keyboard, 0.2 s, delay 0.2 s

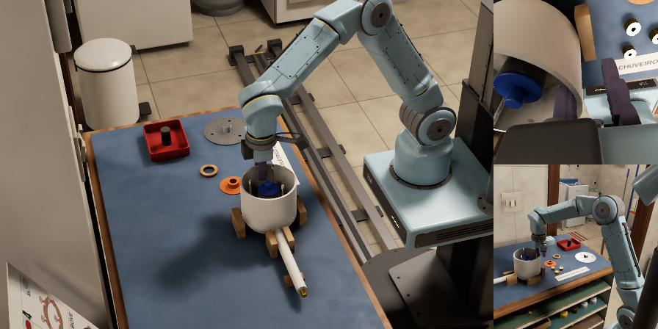R -2 1180 1439, 0 100 0, -24 0 97, 24. Camera 2172, -2 62 78, 100 3 0

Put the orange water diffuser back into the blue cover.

> d1 r6 s1 z2
